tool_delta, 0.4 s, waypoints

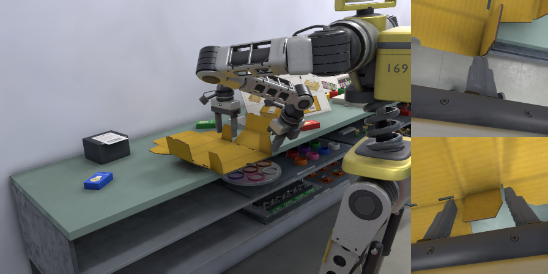R 48 448 1412, 0 100 0, -62 0 78, 72. L 194 454 1225, -31 87 39, 78 0 62, 0. Base. Camera 487, -2 31 95, 100 7 0

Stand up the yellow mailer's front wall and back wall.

R500498506 L512500500500500500501 B500500500
